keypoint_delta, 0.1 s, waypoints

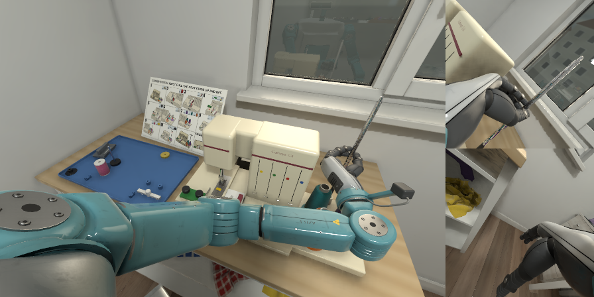R 441 663 -141, 0 100 0, 68 0 74, 96, tips 15 -12 123, 21 106 124, 4 106 125. L 335 309 388, 74 -2 68, 68 3 -74, 5, tips 15 -35 124, 24 -56 125, 6 -55 125. Base. Head 43 37. Camera 1341, 0 60 80, 100 0 0

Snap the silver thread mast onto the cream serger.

R499500500 L500504499497498505504498497t501490497i499504499m500504498 B500501500 E498500
